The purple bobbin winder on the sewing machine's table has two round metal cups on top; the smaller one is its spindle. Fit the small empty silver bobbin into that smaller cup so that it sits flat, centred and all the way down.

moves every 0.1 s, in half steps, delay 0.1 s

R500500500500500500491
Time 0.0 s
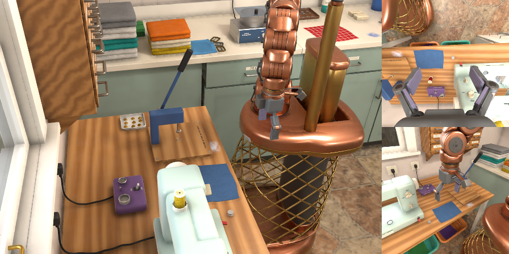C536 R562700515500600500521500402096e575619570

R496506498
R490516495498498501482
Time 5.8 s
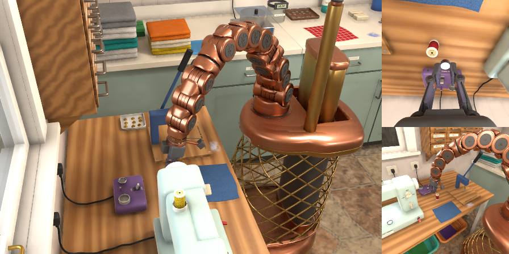C536 R480753524481598494530500405019e522653563

R392504500499516503500
R392510500499516503500
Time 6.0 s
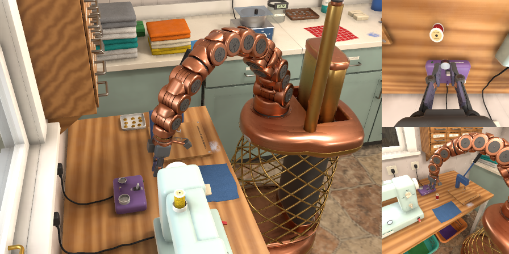C536 R465753525481598496523500403019e511660562

R398512502499514503500
R412518502499510503500
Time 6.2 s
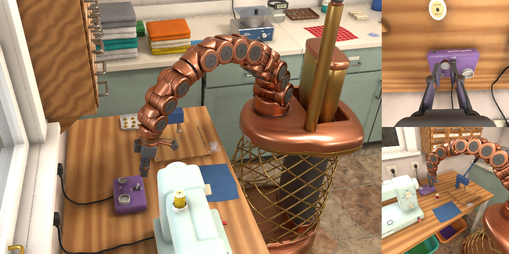C536 R454754526481598497517500401019e505666561

R432518504499508503500
R453516503
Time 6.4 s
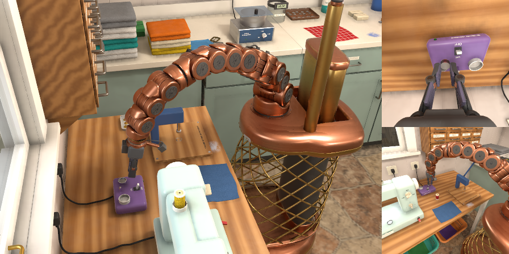C536 R445756526481598498513500401019e500672560

R472512503
hold
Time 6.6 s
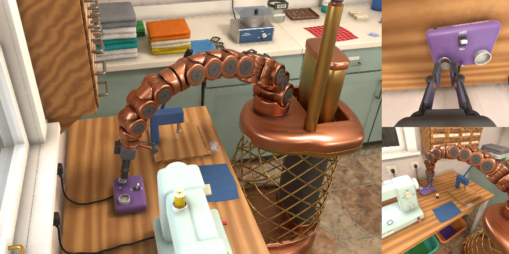C536 R441757527480598498512500401019e499673559

R496500500
hold
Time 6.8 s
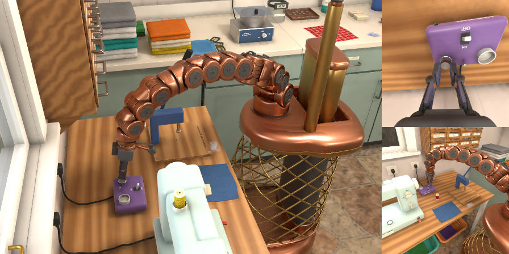C536 R439758527480598498512500401019e498675559

hold
R496502498
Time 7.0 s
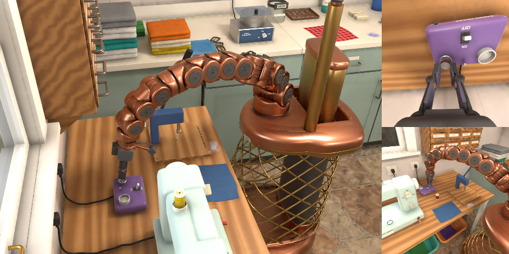C536 R439758527480598498512500401019e498675559

R492508498
R492510498
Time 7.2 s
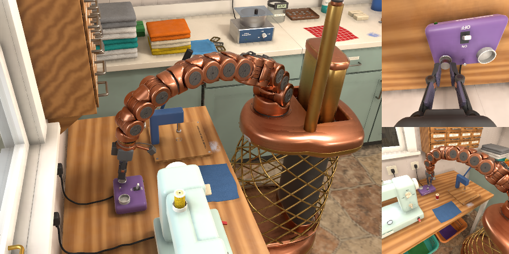C536 R438759527480598498512500401019e498676559

R496508500
R498508501
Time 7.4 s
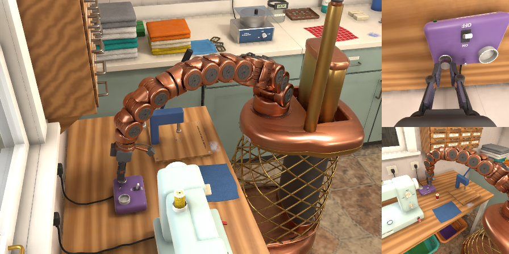C536 R438760527480598498512500401019e497677559

R500510500
R500512500
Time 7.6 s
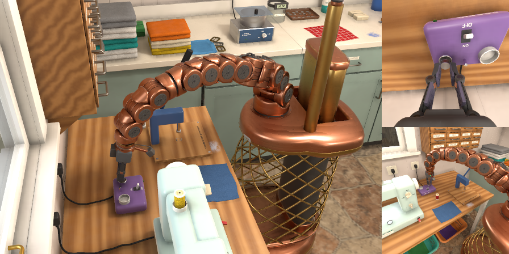C536 R438761527480598498512500401019e497677559

R500512500
R501510502
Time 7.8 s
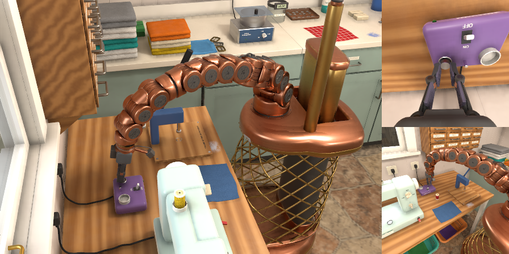C536 R438762527480598498512500401019e497678558

R501512502
R501512502
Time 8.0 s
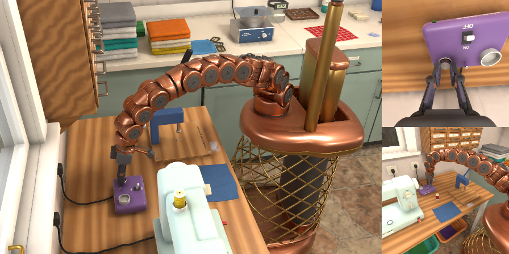C536 R438762527479598497512500401019e497678559

R500512500
R500514500
hold
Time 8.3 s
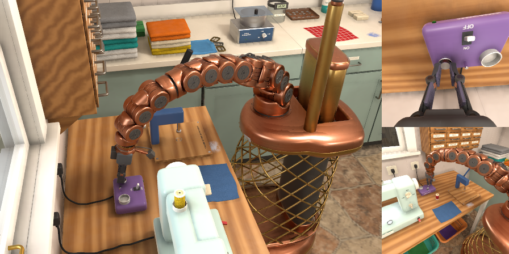C536 R438763527479598497512500401019e497678558

hold
R500508500
R500504500500500500510
R500504500500500500509
R500502500
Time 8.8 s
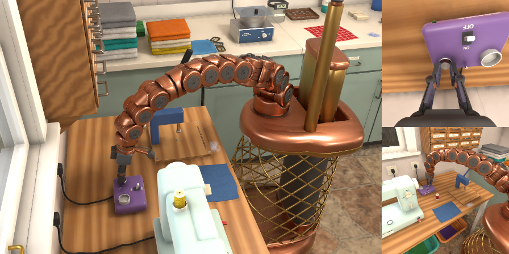C536 R438763527479598497512500401020e497678559

hold
R501498502500500500506
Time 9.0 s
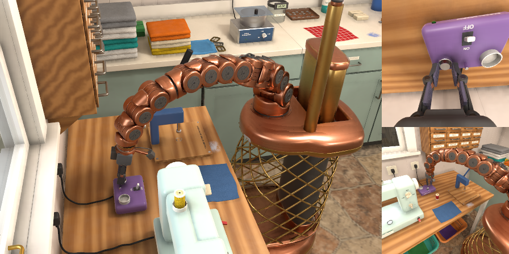C536 R438763527479598497512500401028e497679558

R501488502
R503476501500500500511
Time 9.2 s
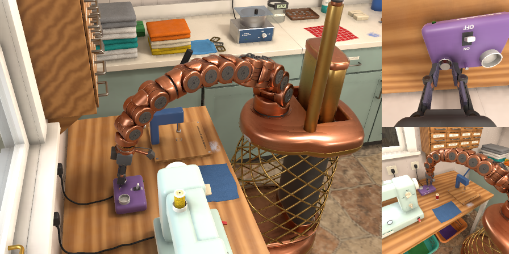C536 R438763527479598498512500401028e497678559

R513460502
R523448503500500500505
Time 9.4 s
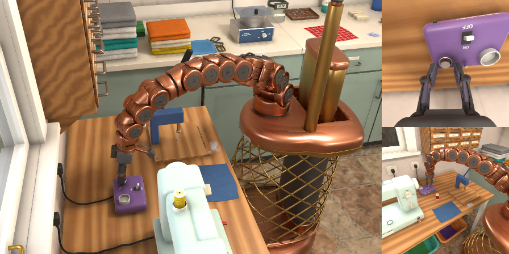C536 R438761527479598497512500401039e497677559

R530446503
R534460505500500500508
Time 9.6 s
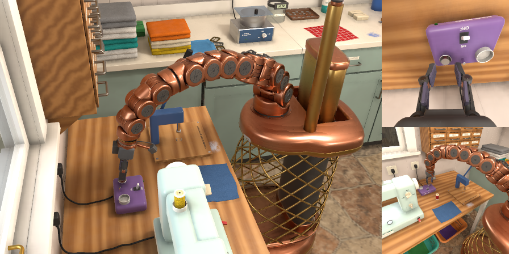C536 R440755527479598497512500401043e500671560

R526472505
R517480504
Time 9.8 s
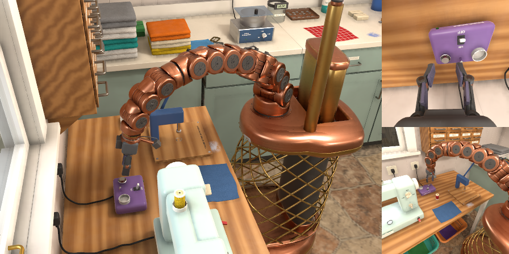C536 R445750528479598497512500401050e503664562

R508494502
hold
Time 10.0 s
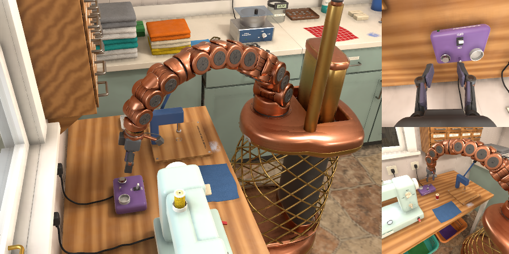C536 R446748528479598497512500401051e504663563

hold
hold
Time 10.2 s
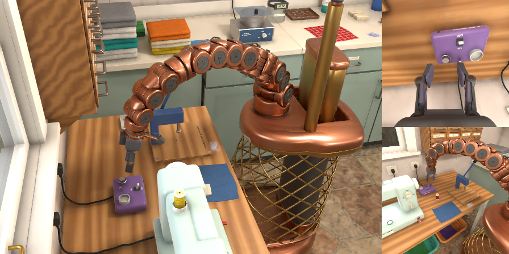C536 R446748528479598497512500401051e504663563

hold
hold
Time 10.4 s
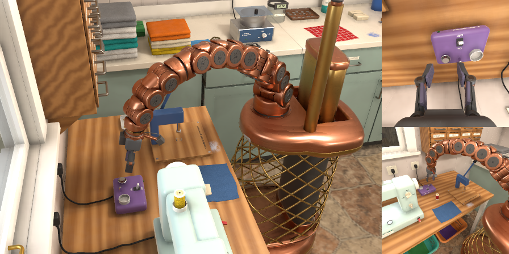C536 R446748528479598497512500401051e504663563

hold
hold
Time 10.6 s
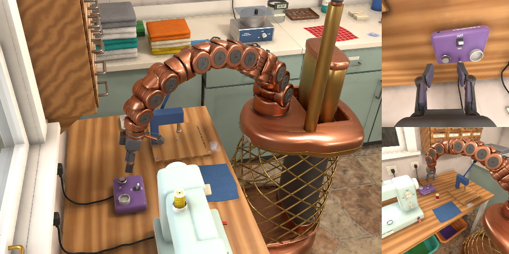C536 R446748528479598497512500401051e504663562

hold
hold
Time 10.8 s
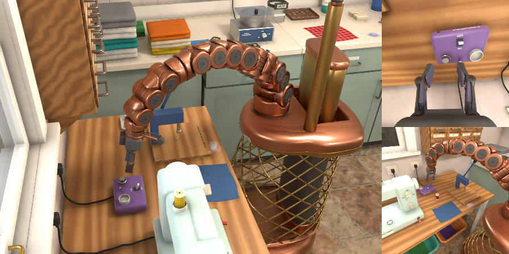C536 R446748528479598497512500401051e504663562

done
